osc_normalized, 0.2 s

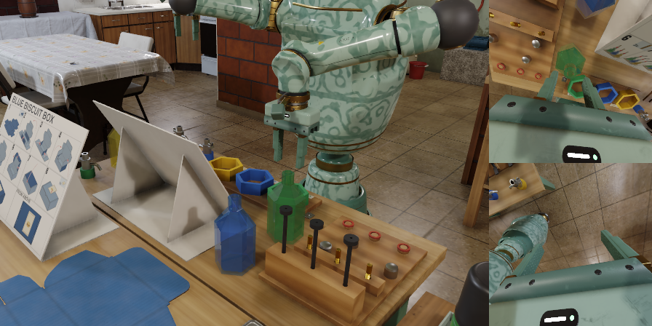R 210 -579 346, 0 0 -100, 0 -100 0, 110. L 468 246 200, 0 -1 -100, 22 -98 1, 47. Base. Camera 1096 867 590, -57 -71 -42, -78 63 1

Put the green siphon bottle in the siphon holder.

[0.000, 0.000, 0.000, 0.000, 0.000, 0.000, -1.00, 0.003, 0.006, -0.101, 0.000, 0.000, 0.000, 0.15, 0.000, 0.000, 0.000]
